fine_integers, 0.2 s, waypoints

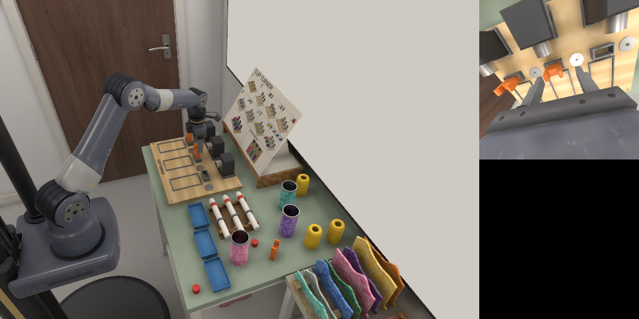R 547 306 108, -1 0 -100, -2 -100 0, 64. Base. Camera 260 -776 977, 31 70 -65, 93 -37 5
54685,30597,10799,31377,-343,-114,6437,0,0,0

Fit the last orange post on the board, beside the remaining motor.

55485,26893,12641,31352,-1164,-126,6437,0,1,1
